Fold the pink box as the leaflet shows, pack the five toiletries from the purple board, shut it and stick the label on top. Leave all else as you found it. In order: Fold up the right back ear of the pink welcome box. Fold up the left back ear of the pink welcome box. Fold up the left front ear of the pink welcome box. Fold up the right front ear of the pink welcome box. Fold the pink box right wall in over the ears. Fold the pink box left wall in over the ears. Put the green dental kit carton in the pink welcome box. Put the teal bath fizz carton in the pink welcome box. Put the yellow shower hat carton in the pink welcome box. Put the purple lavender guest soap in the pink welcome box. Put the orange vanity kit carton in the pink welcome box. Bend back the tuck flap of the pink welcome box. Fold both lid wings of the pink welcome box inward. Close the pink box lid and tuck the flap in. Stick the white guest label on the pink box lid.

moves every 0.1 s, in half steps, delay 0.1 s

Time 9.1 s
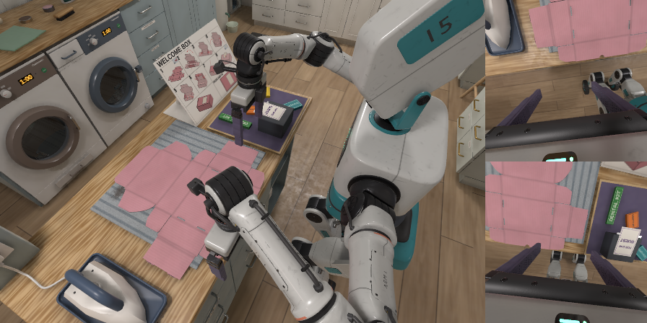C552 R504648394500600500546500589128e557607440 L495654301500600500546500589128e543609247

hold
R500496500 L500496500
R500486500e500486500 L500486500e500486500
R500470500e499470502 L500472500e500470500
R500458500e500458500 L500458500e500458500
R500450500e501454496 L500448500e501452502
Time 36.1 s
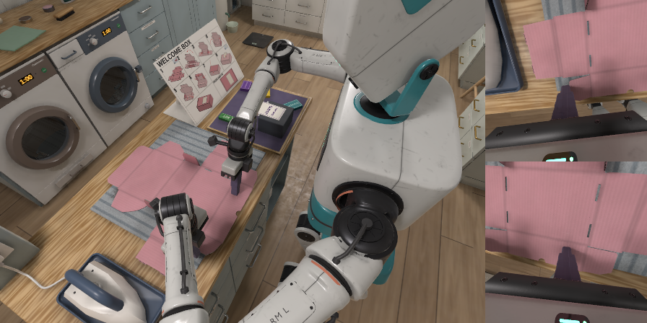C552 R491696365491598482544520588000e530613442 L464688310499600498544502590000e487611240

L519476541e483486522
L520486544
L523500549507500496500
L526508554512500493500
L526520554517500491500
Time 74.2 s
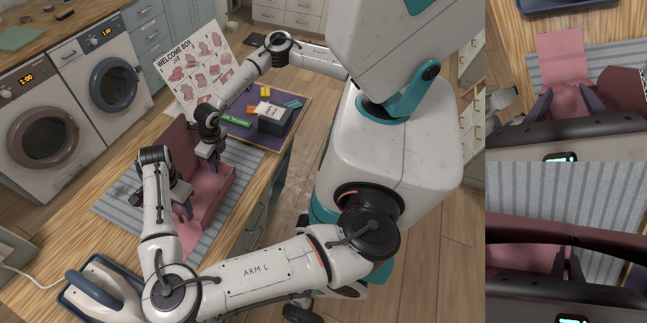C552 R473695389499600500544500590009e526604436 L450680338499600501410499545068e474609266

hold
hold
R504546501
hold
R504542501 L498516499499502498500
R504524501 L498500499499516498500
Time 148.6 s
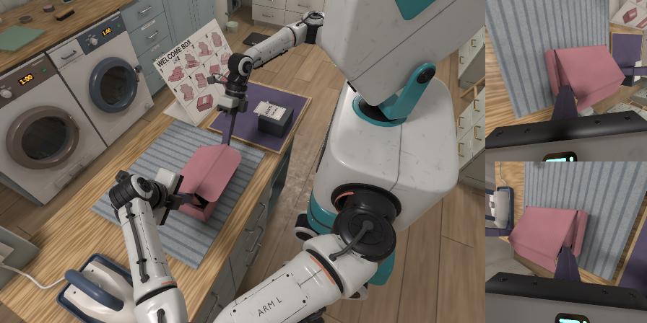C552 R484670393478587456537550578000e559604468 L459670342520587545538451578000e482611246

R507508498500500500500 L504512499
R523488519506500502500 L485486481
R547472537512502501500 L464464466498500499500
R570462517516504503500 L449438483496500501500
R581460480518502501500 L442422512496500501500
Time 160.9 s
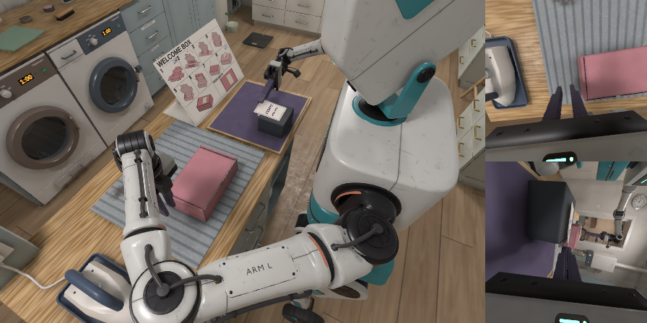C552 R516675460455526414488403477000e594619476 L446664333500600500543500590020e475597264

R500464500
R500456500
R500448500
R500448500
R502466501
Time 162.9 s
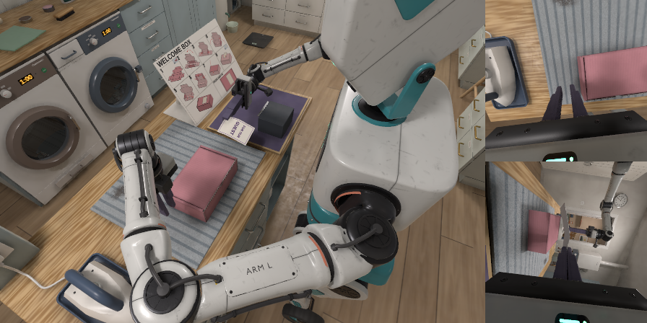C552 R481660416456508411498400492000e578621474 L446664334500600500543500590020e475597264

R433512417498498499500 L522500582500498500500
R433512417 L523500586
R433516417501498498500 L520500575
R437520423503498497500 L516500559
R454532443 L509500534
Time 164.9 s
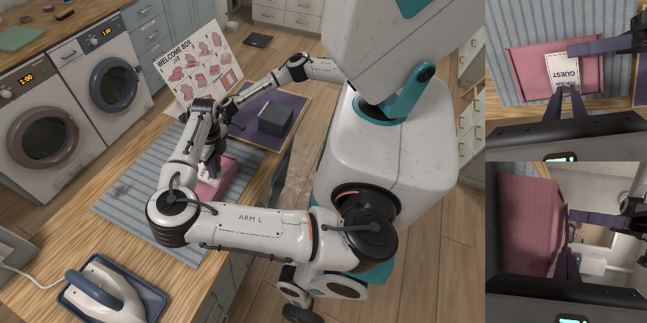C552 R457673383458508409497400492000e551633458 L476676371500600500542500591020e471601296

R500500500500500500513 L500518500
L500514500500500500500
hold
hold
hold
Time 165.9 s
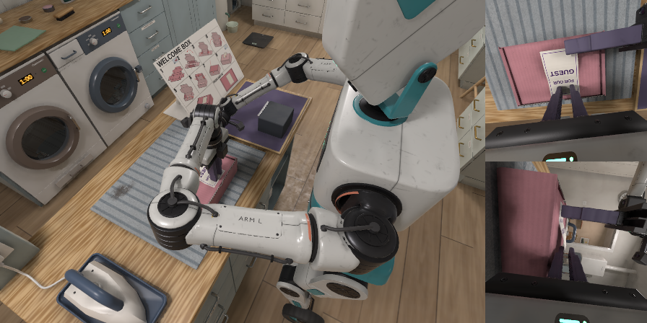C552 R455673384458509409497400492013e549633456 L476679371499600500542500591020e471602296

R469480543 L498494499
R485462564500500500537 L495478503
R500448577 L480474511
R508442579 L469490514
R512442581 L476516510e502500509
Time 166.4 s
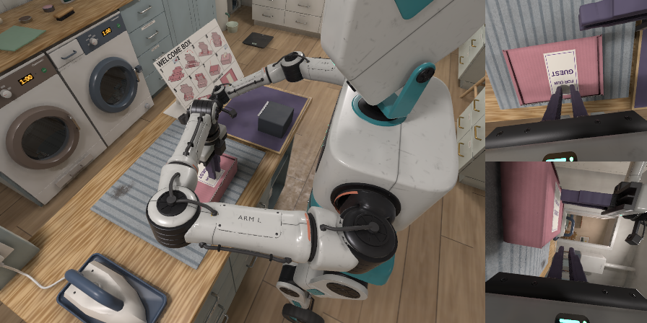C552 R450664400458509409497400492014e547628457 L473675372499600500542500591020e471601298

R517442578 L493534504e500510506
R517448568 L500526500
R513460554 L500510500
R504482530 L499496502
R499494510 L495480503
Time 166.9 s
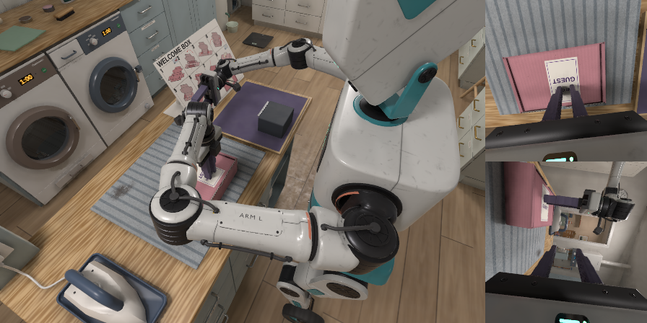C552 R453651417458509409497400492050e550622461 L471679373499600501542500591020e471602298

L481476509
L469488514
L476516512
L491534503
L500526500
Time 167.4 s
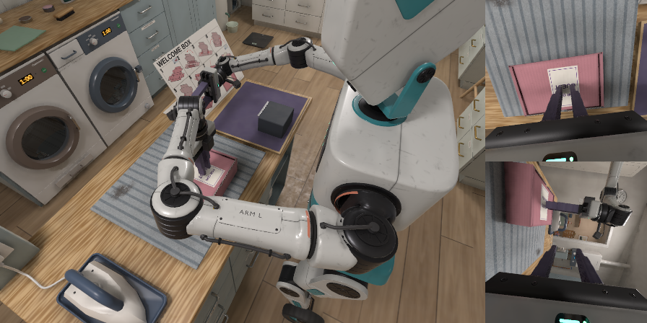C552 R453650418459508409497400492050e550622461 L466678376500600500542500591020e472603301

R500500500 L500510500
L500496500
L495480503
L481476509
L469488514
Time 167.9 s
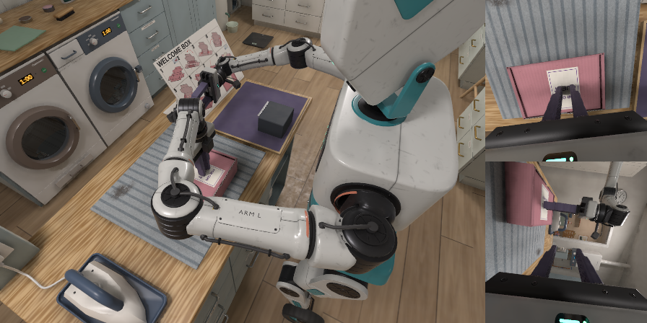C552 R453651418459508409497400492050e550622461 L465676376499600500542500591020e472602302

L476514512e503502518
L493532504
L500524500
L500508500
L498496499
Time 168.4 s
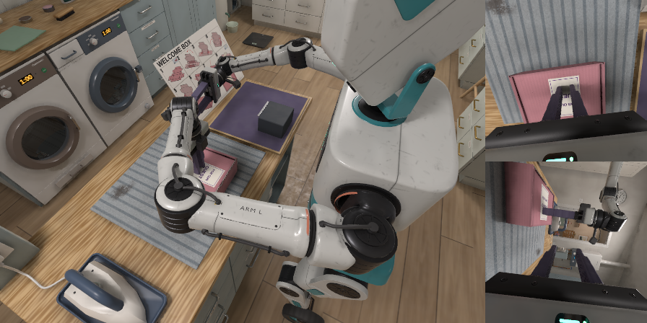C552 R453650418459508409497400492050e550622461 L461678378499600501542500591020e472603304

L493482502
L481478509
L471490514
L476514510
L491530503
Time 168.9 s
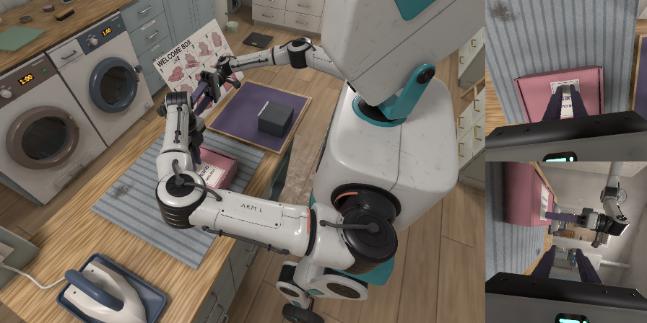C552 R453650418459508409497400492050e550622461 L457675380500600500542500591020e473602306

L498522499
L500504500
L501470496
L502434486500500500530e498458485
L503422453500500500500
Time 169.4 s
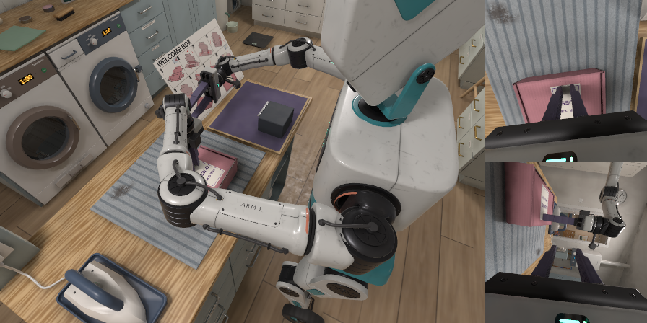C552 R453651418459508409497400492050e550622461 L456674380500600500542500591020e473600305

L505438420
L504454401
L506462395
L508466394
L507466393e514486398
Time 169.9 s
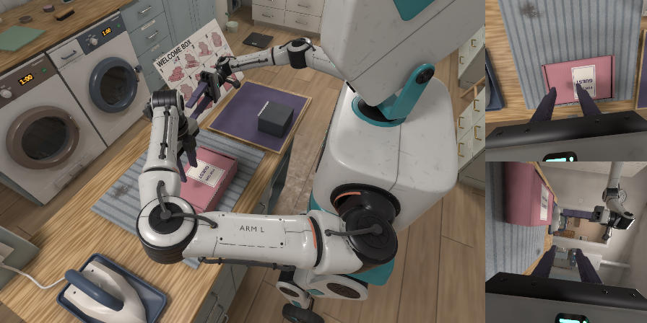C552 R453650418459508409497400492050e550622461 L457660359499600501542500591050e471594285

L507466392e521486400
L508468394e526494405
L506472408e528496419
L503476426
L502486457
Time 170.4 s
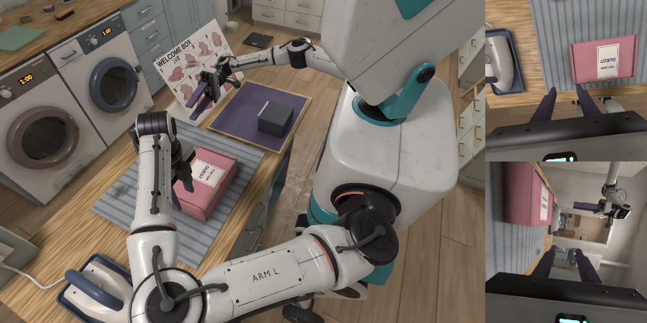C552 R453651418459508409497400492050e550622461 L459651330499600501542500591050e479592256

L500496485
hold
hold
hold
hold
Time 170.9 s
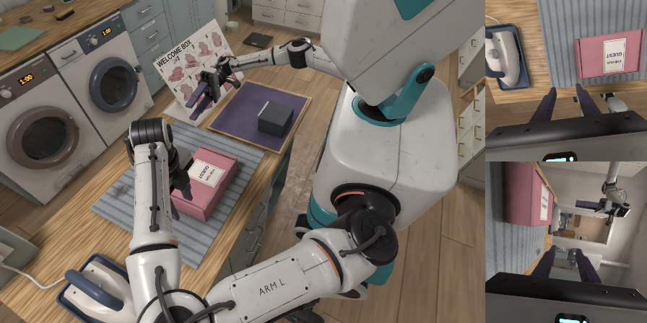C552 R453650418459508409497400492050e550622461 L459650326500600500542500591050e480592254

hold
hold
hold
hold
hold
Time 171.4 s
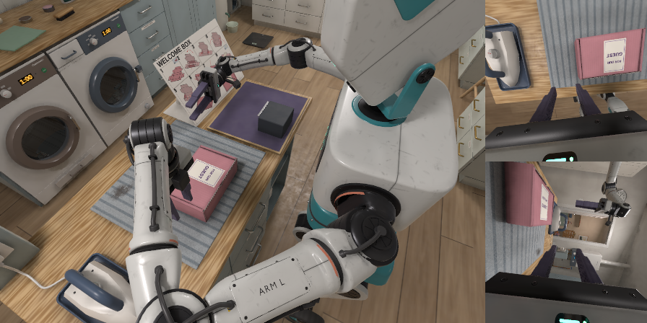C552 R453650418459508409497400492050e550622461 L459650326500600500542500591050e479592254

hold
hold
hold
hold
hold
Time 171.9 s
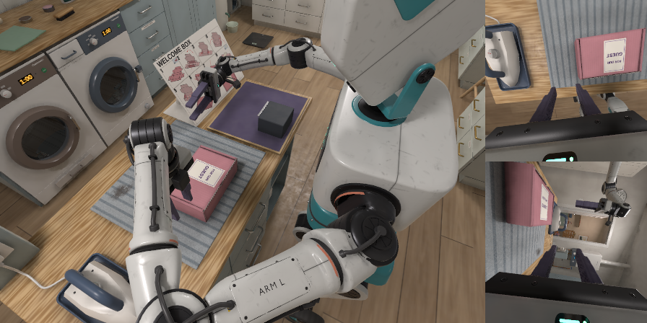C552 R453650418459508409497400492050e550622461 L459650326500600500542500591050e479592254

done
